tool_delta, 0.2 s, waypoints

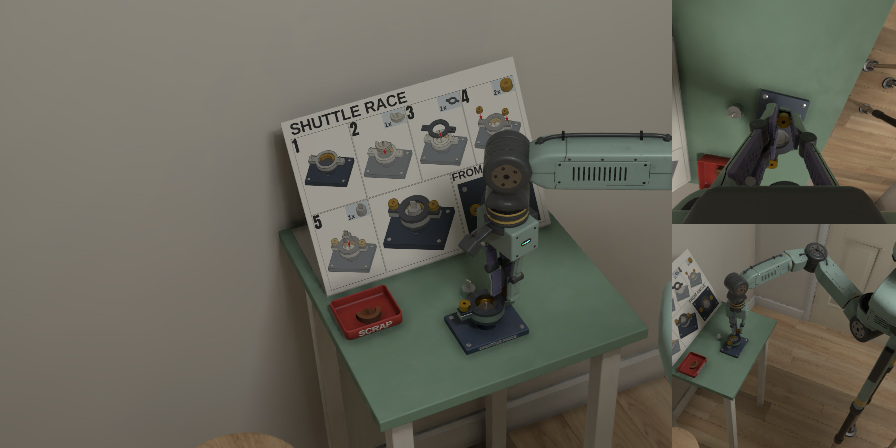R 157 1226 1277, 1 100 0, 56 0 -83, 16. Base. Camera 1304, -6 64 76, 100 9 0

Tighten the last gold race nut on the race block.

R500500499500500502491 B499500500
